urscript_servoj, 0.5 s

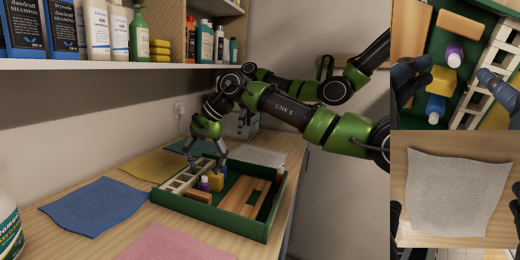R joints 13 29 74 41 -112 85, 620 -276 129, 0 0 -100, 9 -100 0, 126, tips 0 -75 146, 12 74 147, -12 74 147. L joints -12 15 93 -16 -71 -156, 613 142 110, 0 0 -100, 98 21 0, 52, tips 0 35 146, 12 -34 146, -12 -34 146. Torso joints 757. Base. Camera 371 696 386, 43 -86 -27, -89 -45 2
servoj([0.2255, 0.5124, 1.2972, 0.7178, -1.9555, 1.4870]) # right
rq_move(0) # right
set_thumb([0.000, -0.075, 0.146]) # right
set_index([0.012, 0.074, 0.147]) # right
set_middle([-0.012, 0.074, 0.147]) # right
servoj([-0.2018, 0.2600, 1.6227, -0.2784, -1.2370, -2.7288]) # left
rq_move(150) # left
set_thumb([0.000, 0.035, 0.146]) # left
set_index([0.012, -0.034, 0.146]) # left
set_middle([-0.012, -0.034, 0.146]) # left
set_torso([0.757])
set_base([0.000, 0.000, 0.0000])

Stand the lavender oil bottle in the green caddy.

servoj([-0.2014, 0.2454, 1.5338, -0.2901, -1.1379, -2.6970]) # left
rq_move(149) # left
